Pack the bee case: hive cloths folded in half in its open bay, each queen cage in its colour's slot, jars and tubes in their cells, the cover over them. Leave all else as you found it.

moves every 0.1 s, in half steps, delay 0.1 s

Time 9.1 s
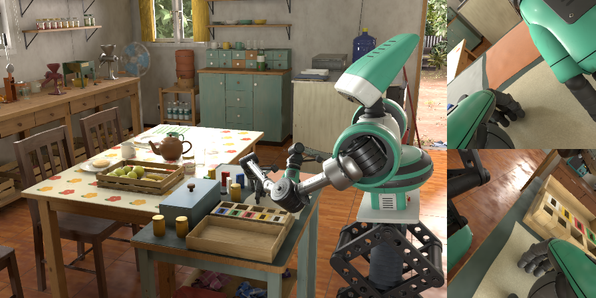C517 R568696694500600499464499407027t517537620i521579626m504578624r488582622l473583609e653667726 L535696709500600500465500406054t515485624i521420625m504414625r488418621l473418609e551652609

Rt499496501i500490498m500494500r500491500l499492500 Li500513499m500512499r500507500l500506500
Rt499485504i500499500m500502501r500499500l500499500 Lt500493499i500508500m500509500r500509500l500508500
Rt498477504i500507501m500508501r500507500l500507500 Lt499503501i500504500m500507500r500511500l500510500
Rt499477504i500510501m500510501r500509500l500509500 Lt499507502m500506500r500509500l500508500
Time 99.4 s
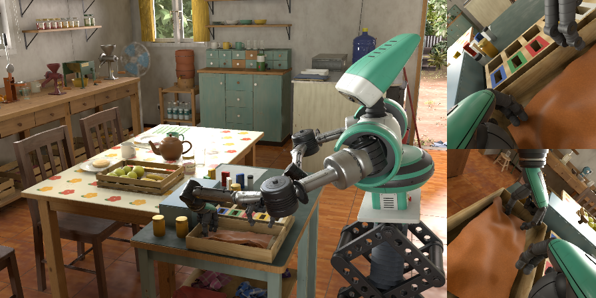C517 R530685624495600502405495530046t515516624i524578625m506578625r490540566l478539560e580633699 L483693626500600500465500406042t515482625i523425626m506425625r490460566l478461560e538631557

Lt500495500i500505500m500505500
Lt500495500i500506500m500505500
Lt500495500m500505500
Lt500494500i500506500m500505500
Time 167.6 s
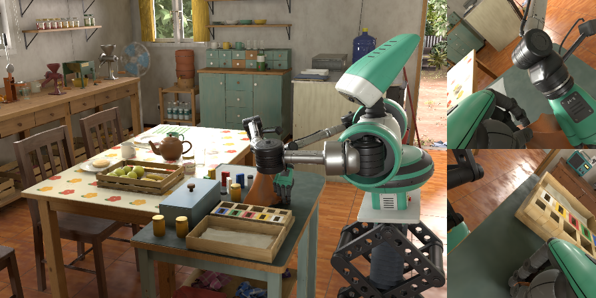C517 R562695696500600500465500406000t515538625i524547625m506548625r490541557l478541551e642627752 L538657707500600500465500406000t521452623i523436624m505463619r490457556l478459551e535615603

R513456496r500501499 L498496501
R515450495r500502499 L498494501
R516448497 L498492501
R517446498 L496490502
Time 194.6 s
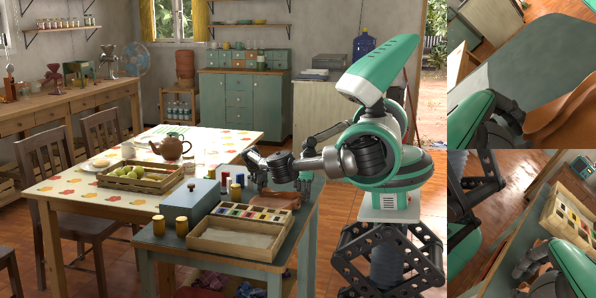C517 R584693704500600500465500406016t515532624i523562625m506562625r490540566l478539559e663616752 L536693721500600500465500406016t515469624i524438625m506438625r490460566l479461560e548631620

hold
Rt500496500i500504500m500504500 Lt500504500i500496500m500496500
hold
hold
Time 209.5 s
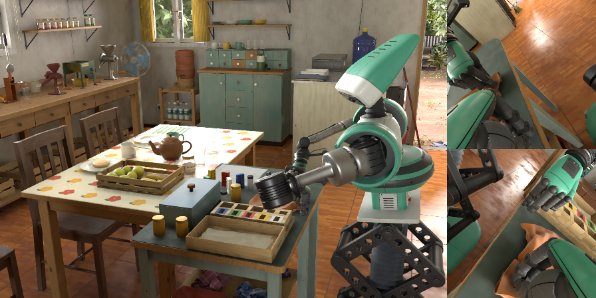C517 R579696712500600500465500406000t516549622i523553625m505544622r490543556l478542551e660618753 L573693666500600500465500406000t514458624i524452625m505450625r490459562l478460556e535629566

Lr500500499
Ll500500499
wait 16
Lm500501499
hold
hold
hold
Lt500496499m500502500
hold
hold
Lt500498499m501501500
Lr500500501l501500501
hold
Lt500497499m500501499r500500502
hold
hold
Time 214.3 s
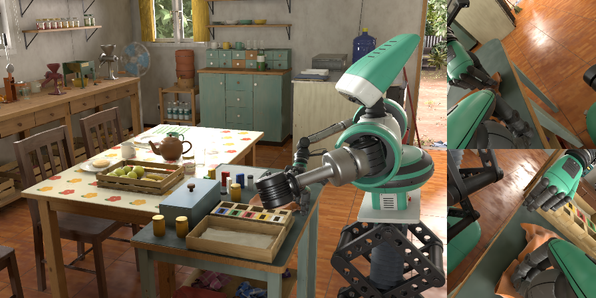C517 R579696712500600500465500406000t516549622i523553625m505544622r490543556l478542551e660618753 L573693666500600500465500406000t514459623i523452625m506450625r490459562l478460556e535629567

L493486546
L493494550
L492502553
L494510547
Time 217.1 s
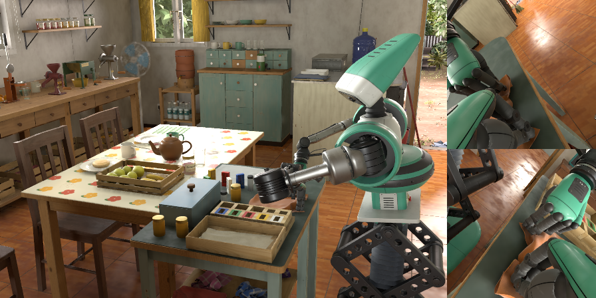C517 R579696712500600500465500406000t516549622i523553625m505544622r490543556l478542551e660618753 L571696680500600501465500406000t515452624i525453625m506452625r490457556l478458551e534631579

L501502475
L500502473
L501502475
L501502475
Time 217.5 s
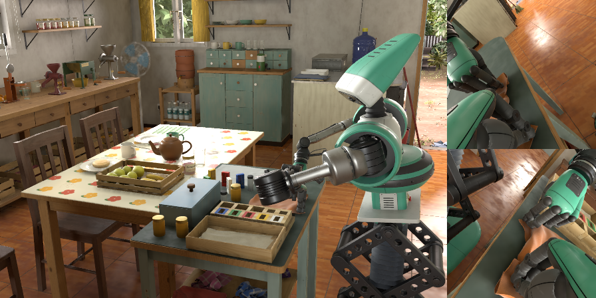C517 R579696712500600500465500406000t516549622i523553625m505544622r490543556l478542551e660618753 L571696675500600501465500406000t515452624i525453625m506452626r490457556l478458551e534631574

L501502475
L499502476
L501502479
L500502487
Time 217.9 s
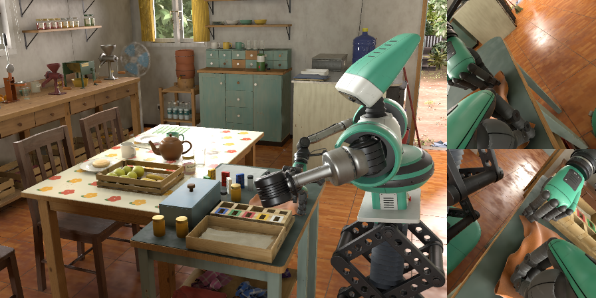C517 R579696712500600500465500406000t516549622i523553625m505544622r490543556l478542551e660618753 L571696671500600501465501406000t515452624i525453625m506452626r490457556l478458551e535631570

hold
hold
hold
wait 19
R500480500 L497482499
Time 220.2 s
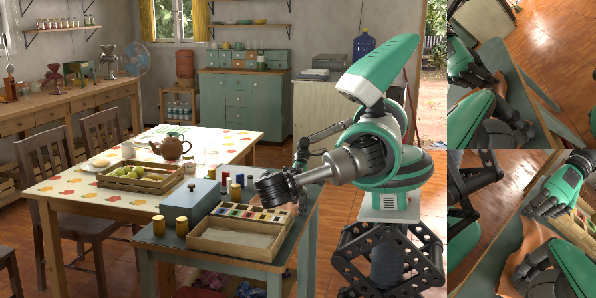C517 R579696712500600500465500406000t516549622i523553625m505544622r490543556l478542551e660618753 L572696670500600500465500406000t515452624i525453625m506452626r490457556l478458551e535631570

R500460500 L493462499i493516492
R500458500t502517490i498487494m500494496r500499501l501499501 L483458506t503477488i496509496m498512492r500501502l500501501
R502472499t500503498i499494497m500503500r500498506l501497503 L474468510t501492496i498503498m499504496r500501503l501502506
R500482500t499486503i500506500m501513503r500499506l501498507 L458476518t500509500i499492501m500492500r500502508l501502505
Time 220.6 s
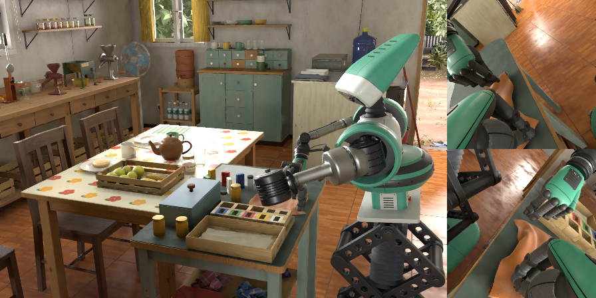C517 R579689712500600500465500406000t515550621i524553625m504544622r490543557l478541552e662616753 L569689670500600500465500406000t516453624i525453625m507452626r490457557l478459551e534627569

R498486501t499487503i500503501m502512504r500499504 L444478523t500506500i500495501m499497500r500502505e494478510
R498490501t499483503i501507501m501515504r500500502 L436482529t501511501i501492501m500493501r500501503l500500502
R500492500t498491501i501502500m501507501r500500502l500500502 L433486532t500507501i501497500m500496501r500500502l500500502
R500492500t499491501i500507500m501508500r500500502l500500502 L438492537t500509500i500492500m500492500
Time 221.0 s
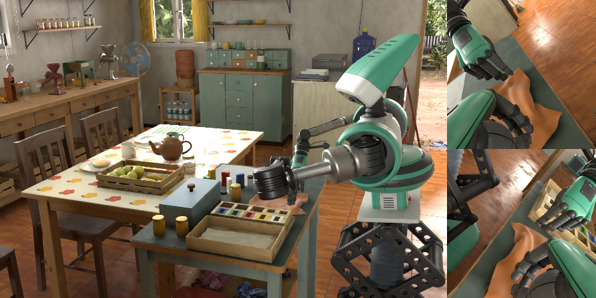C517 R579687712500600500465500406008t515536624i524559626m506558626r490541563l479539558e662615753 L558685676500600500465500406000t516461624i525445626m506445626r490459563l478461556e533624572

R499494498t500498501i499501500m501502500r500500502 L442496541t500503500i499498500m500498500r500500502l500500502
R496496495t501494501i499506500m500507500 L449498547t499506500i499494499m500494499r500500502
R494496492t501499500i500501500m500502500r500499501 L453500549500500500500t499502501i499498500m500498500l501500502
R490496489t500494500i500507500m500507500r500499501 L456498550t499507501i499492500m500492500r500501501e502500550
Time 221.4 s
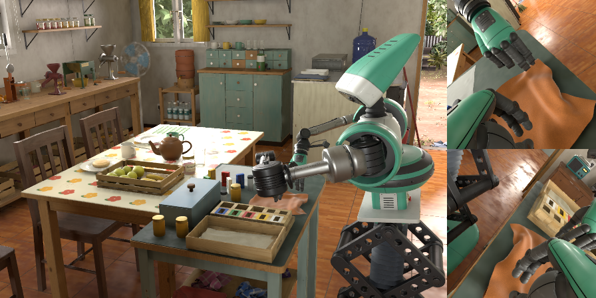C517 R578686712500600500465500406019t515530625i523564626m506564625r490541565l479539560e661615753 L546685684500600500465500406012t515467624i525440625m506440625r490459565l478461559e533625581

R490498485t500499500i500501500m500501500 L457498550t500502500i499497500m500498500e503500552
R487498482t500494500i500506500m500505500 L462498550t500507500i499493500m500493500e505502551
R485500478t500499500i500500499m500501500 L468502549t500501500i500499500m500499500e508508549
R482502473t500494500i500506500m500506500 L475504550t500506500i500494500m500494500e511506550
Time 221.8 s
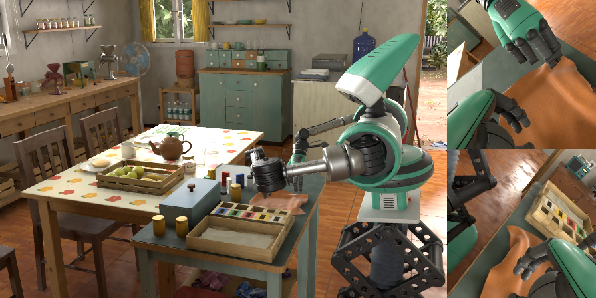C517 R576685708500600500465500406027t515526625i524568626m506568625r490540566l479539560e658617753 L538685695500600500465500406024t515472625i523434625m506434625r490460566l479461560e534626592

R482508467t500499500i500501500m500501500 L486510549t500501500i500499500m500499500e515506553
R479514461t500494500i500506500m500506500 L497516553t500507500i500494500m500493500e516508557
R478516459t500490500i500510500m500509500 L503518552t500511500i500490500m500490500e520510555
R487512473t500486500i500513500m500513500 L505516533t500515500i500485500m500485500e513508536
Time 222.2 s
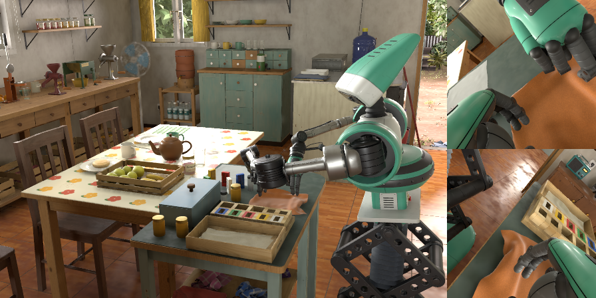C517 R571687701500600500465500406036t515522625i524572626m507573625r490540566l479539560e652620754 L535687705500600500465500406033t515477625i524429626m506429626r490460566l479461560e537628603

R495504489i500510500 L502504513
hold
hold
R500498500
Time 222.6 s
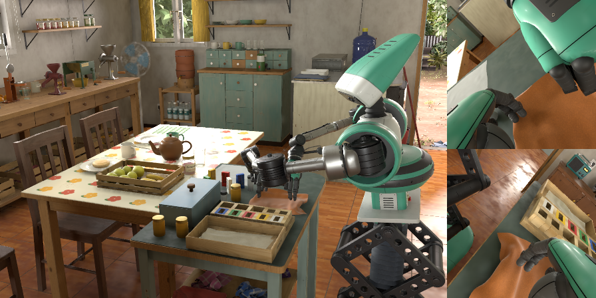C517 R570689699500600500465500406060t515509625i524584626m507584625r490540566l479539560e651621754 L535688708500600500465500406059t515490625i524416625m506416626r490460566l479461560e538628605

hold
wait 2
R502512499 L503512501
R502524499 L501522502
R504528498 L501528502
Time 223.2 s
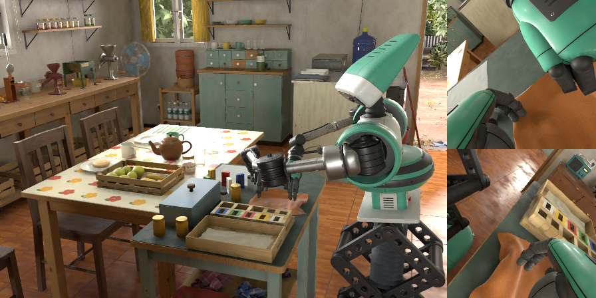C517 R570690699500600500465500406060t515509625i524584626m507584625r490540566l479539560e650622753 L536690708500600500465500406060t515490625i524416625m506416626r490460566l479461560e539629605

R502524499 L499524503
R502520499 L501520502
R502516499 L500516500
R502512499 L500512500
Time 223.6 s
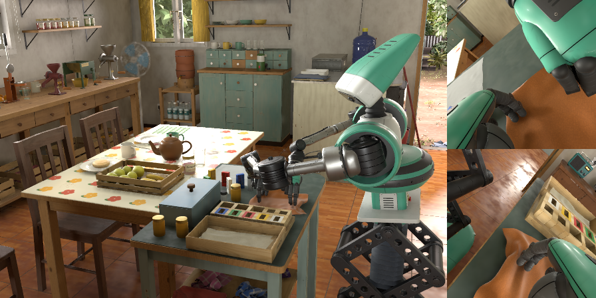C517 R571695699500600500465500406060t515509625i524584626m507584625r490540566l479539560e650623753 L536695709500600500465500406060t515490625i524416625m506416626r490460566l479461560e540631606

R502508499 L502508499
L502504499
L500504500
Rm500501500 Lm501499500
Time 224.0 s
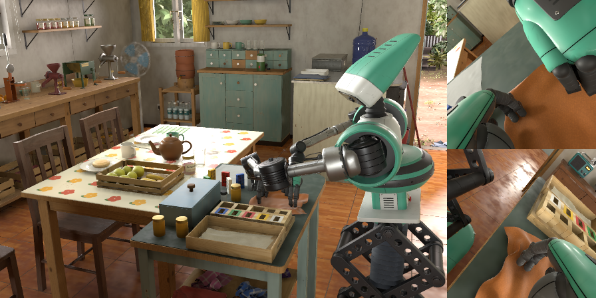C517 R571696699500600500465500406060t515509625i524584626m506584625r490540566l479539560e650623753 L536696709500600500465500406060t515491625i524416625m506416625r490460566l479461560e540632606

Rt500504500i500495500m500495500 Lt500494500i500505500m500505500
hold
Lt500495500
Rt500504500i500495500m500495500 Lt500496500i500505500m500505500
Ri500495500m500495500 Li500505500m500505500
Rt500504500i500495500m500495500 Lt500496500i500505500
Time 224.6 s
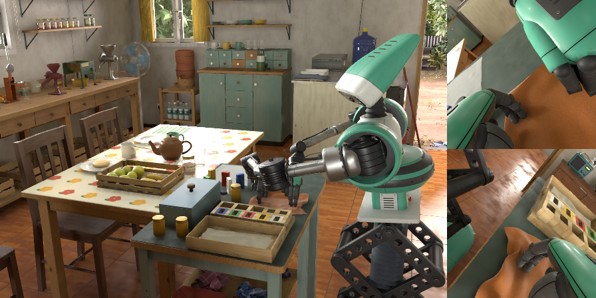C517 R571696699500600500465500406053t515512625i524580626m506580625r490540566l479539560e650623753 L536696709500600500465500406052t515487625i524421626m506419625r490460566l479461560e540632606

Rt500504500i500495500m500495500 Lt500496500i500505500m500505500
Rt500504500i500494500m500495500 Lt500496500i500506500m500505500
Rt500504500i500494500m500495500 Lt501495500i500506500m500505500
Rt500505500i500494500m500494500 Li500506500m500505500
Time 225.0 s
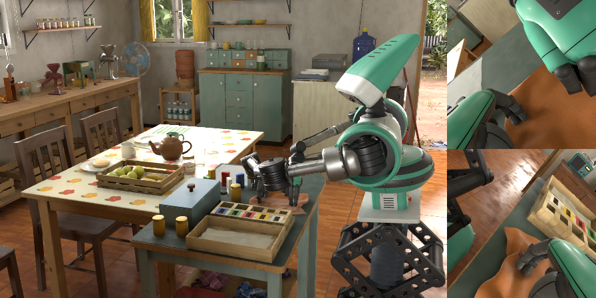C517 R571696699500600500465500406046t515515625i524576626m507576626r490540566l479539560e650623753 L536696709500600500465500406046t514485625i524426626m506422625r490460566l479461560e540632606

Rt500505500i500493500m500494500 Lt500495500i500507500m500505500
Rt500505499i500493499m500494499 Lt500495500i500507500m500506500
Rt500506499i500497499m500494499 Lt500494500i500507500
Rt500505500m500494500 Lt500494499i500508499m500506499
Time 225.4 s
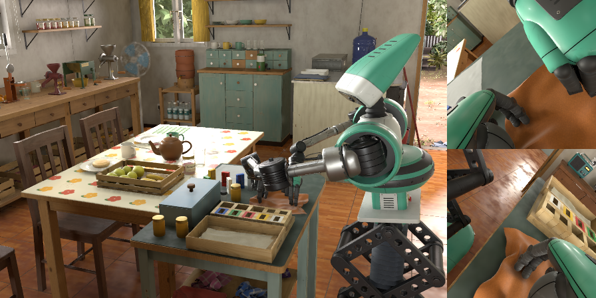C517 R571696698500600500465500406035t515521624i524572626m507569625r490540566l479539560e650623753 L536696709500600500465500406037t515481625i524432626m506426626r490460566l479461560e540632606

Rt500504500 Lt500493499i500504499m500506499
Rt500504500m500496500 Lt500494500m500505500
Rt500505500m500495500 Lt500496500m500504500
Rt500505500m500494500 Lt500496500m500504500
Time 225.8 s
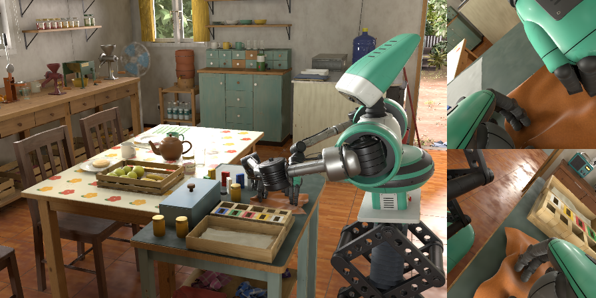C517 R571696699500600500465500406029t515524625i524573625m507564625r490540566l479539560e650623753 L536696709500600500465500406025t515474625i524434626m506433625r490460566l479461560e540632606

Rt500506500m500495500 Lt500495500m500505500
R500504500t500507500m500494500 Lt500495500m500505500
Rt500503499m500494499 Lt500495500m500505500
Rm500494500 Lt500493500m500505500
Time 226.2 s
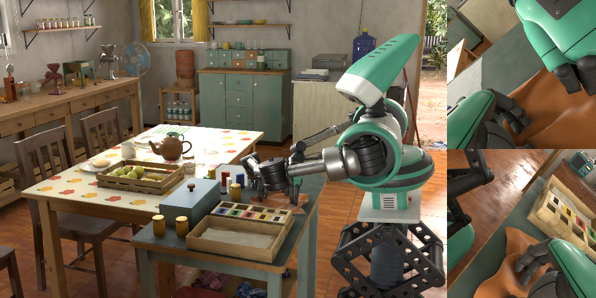C517 R571696699500600501465500406024t515525625i524572625m507557626r490540566l479539560e650623753 L536696709500600500466500406020t515471625i524435626m506438625r490460566l479461560e540632606

Rm500494500 Lm500505500
Rm500495500 Lt500497499m500505500
Rt500501500i500501500m500494500 Lm500505500
Rt501507499i499497500m499497498 Lm500506500
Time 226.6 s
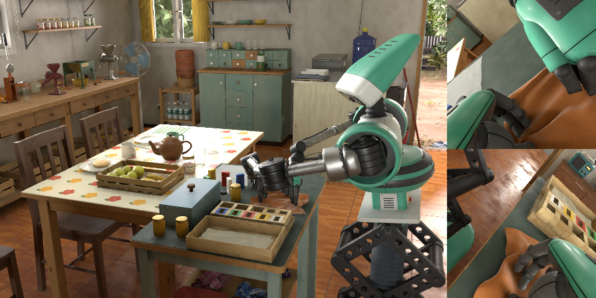C517 R571696698500600500465500406019t515527624i524571625m507551626r490540566l479539560e650623753 L535696709499600500466500406014t515469625i524436625m506443626r490460566l479461560e540632606

Rt502521494i499490498m498491494r500500498l500500498 Lm500506500
Rt504533487i498483496m498485490r500500497l501500497 Lt500499500m500501500
Rt503530486i498481495m499486492 Lt501486496i499507498m500506496r500500499l500500499
Rt502520490m499489494r500500497l501501497 Lt503473489i498514495m499511492r500500497l500500497
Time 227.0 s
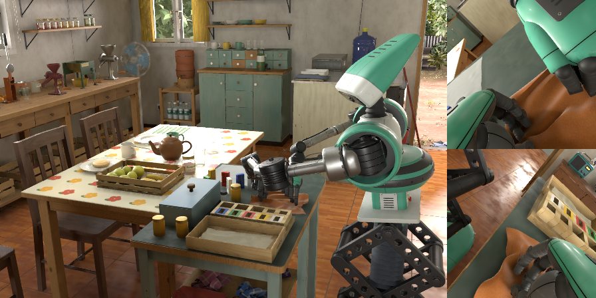C517 R571696699500600500465500406000t518550617i523560623m505541620r490540563l479539558e650624753 L536696709499600500465500406011t515467624i524436625m506447626r490460566l479461560e540632607

Rt501511495i499490497r500500497 Lt504465483i497518494m498516490
Rt497482508i501505502m501510507r500500504l500499503 Li498513495r500500497
Rt497487508i501502502l500499504 Lm498516491r500500497l501499498
Rt497489507i501501502 Li498511496m497517491l501499498
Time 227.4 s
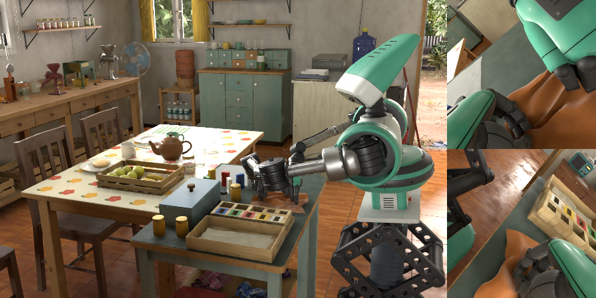C517 R571696699500600500465500406000t518548619i523560624m505540621r490540563l479539557e650623753 L536696709500600500465500406000t516460622i523444623m508447625r490460563l479461557e540632606

Rt497497503i501500501 Lt503470485r500500497l501499498
R500500500t498500501i500498501 L500500500m497518490r500500497l500500498
Rt498501501i500497501m501503502 Li498512495l500500498
Rt497501501 Lt504469484m497519490r500499497l500500498
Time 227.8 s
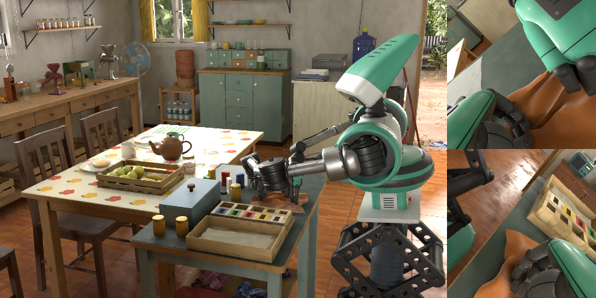C517 R571696699500600500465500406000t518545623i523559625m506544623r490540566l479539560e650623753 L536696709500600500465500406000t516460623i522444624m507447625r491460559l479460554e540632606

Ri500495500 Ll500500498
Rt497501500i500494499 Ll500499498
Ri500493499 Li499513495r499499499
Ri500492499 Ll500499499
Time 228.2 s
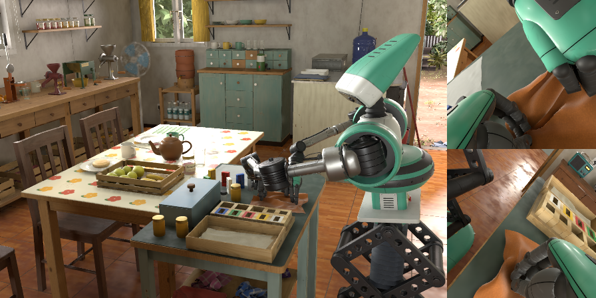C517 R570696699500600500465500406000t518546624i524556626m506545624r490540566l479539560e650623753 L536696709500600500465500406000t516460623i522445624m507447626r491459557l479459552e540632606

Ri499492499 Lm497520489r499498499
Ri499491498
Rt499513495i497489496m499496498r500500498l500500499
Rt501526488i495484493m498490494r500500497l500500497
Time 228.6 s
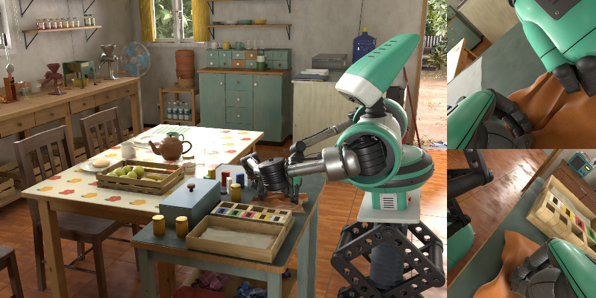C517 R571696699500600500465500406000t517545625i525553627m506544624r490540566l479539560e650623753 L536696709500600500465500406000t517459623i524445624m506448625r490457556l478458551e540632607

Rt503535480i493480490m498486490l501500497
Rt503533481m498487491r500500497
Rm499491494r500500497l501501497
Rt504527483r500500497 Lt503469483
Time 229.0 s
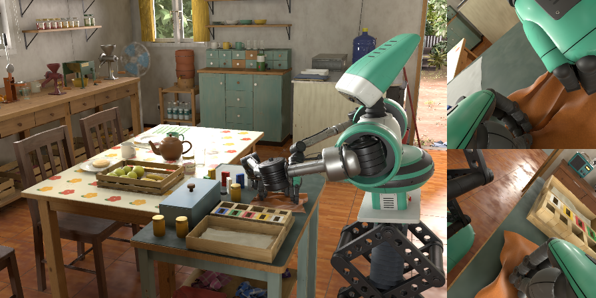C517 R571696699500600500465500406000t515552622i525551626m505538620r490540563l479539557e650623753 L536696709500600500465500406000t517459623i524445624m506449625r490457556l478458551e540632607

Rr500500497l500500498
Rr500500497l500500498
Rt504526484l500500498
Rr500501498l500501498
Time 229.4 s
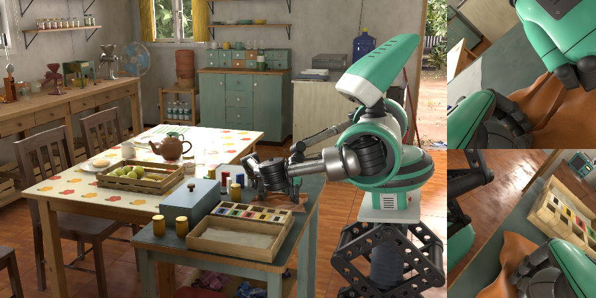C517 R571696699500600500465500406000t515553621i525550625m505539620r491540558l479540553e650623753 L536696709500600500465500406000t517459623i524445624m506449625r490457556l478458551e540632607

R501500502r499501498l500501498 L500500500
R501492502 L500496500
R501482502t504525485i494484492m499493495 L500490500
R500476500t503515492i496489495m500499499r500500502l500500501 L502486499
R502478499t501499499i498497498m501508502r500499506l501499506 L502484499
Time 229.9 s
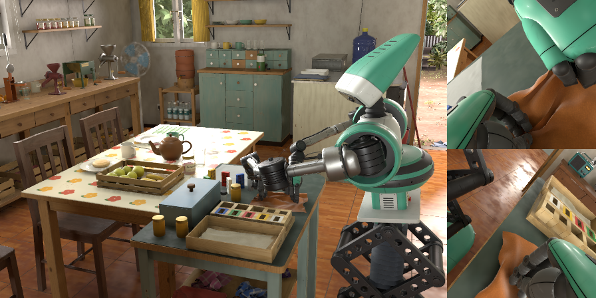C517 R571694699500600500465500406000t515554621i525548625m505539620r490541557l478541551e651622753 L536695709500600500465500406000t517459623i524445624m506449625r490457556l478458551e540631606

R501482497t500483503i500508501m501519505l500499505 L500484500
R500484500t500487503i500503500m501513505l500499503 L498482501
R498486501t499482504i500507501m501516506r500500502l500500502 L500482500
R500486500t499485504i499503500m501514506r500500502 L500482500
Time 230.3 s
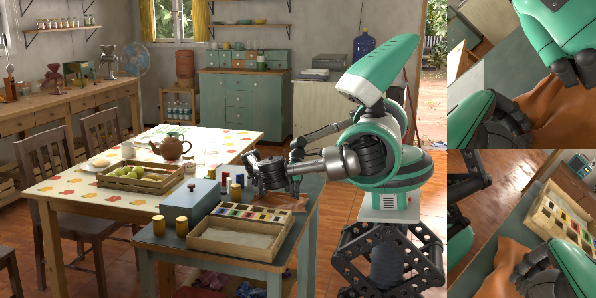C517 R571690699500600500465500406000t516552620i525553625m505542619r490540563l478540556e651621753 L536691709500600500465500406000t517459623i524445624m506449625r490457556l478458551e539630606

R502488499t499479504i500509501m500516506r500500502 L500484500
R500490500t498488503i500502500m500512505r500500502l500500502 L500486500
R500494500t499490501i500507501m500510502
R500496500t500497501i499502500m501505501 L500494500
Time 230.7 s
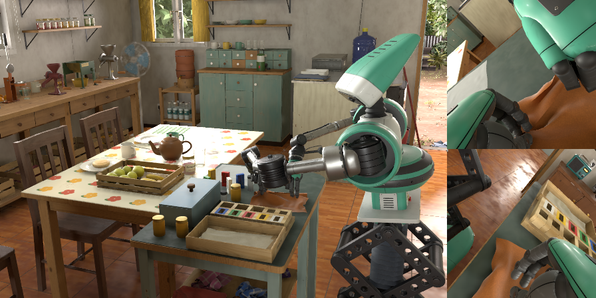C517 R571688699500600500465500406009t515534624i525560626m505558625r490540565l478540559e652621753 L536688709500600500465500406000t517459623i524445624m506449625r490457556l478458551e539629605

Rt500492500i499507500m501508500l501499501
Rt500489500i499511500m500511500
Rt500488500i500512500m500512500
Rm500508500
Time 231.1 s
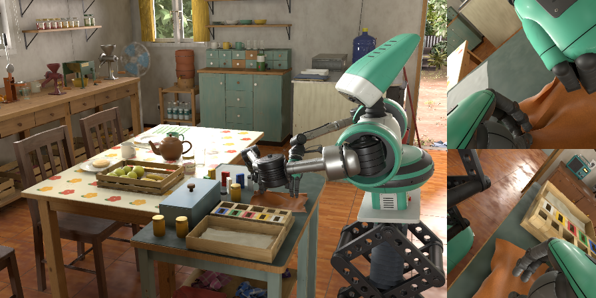C517 R571688699500600500465500406029t515525624i524569626m506569626r490540566l479539560e652621754 L536688709500600500465500406000t517459623i524445624m506449625r490457556l478458551e538629605

hold
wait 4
Rt500498500i500502500m500502500
Rt500496500i500504500m500504500
R500498500
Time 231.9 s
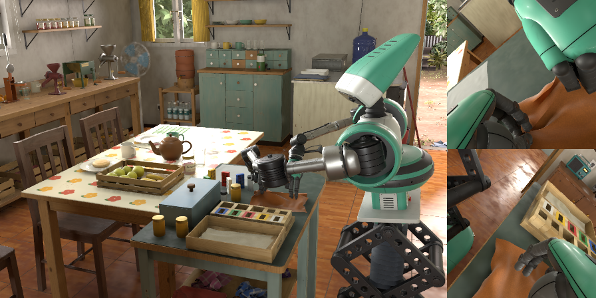C517 R571688699500600500465500406042t515518625i524576626m506576625r490540566l479539560e652621753 L536688709500600500465500406000t517459623i524445624m506449625r490457556l478458551e538629605

hold
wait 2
Rt500498500i500502500m500502500
Rt500497500i500503500m500503500
hold
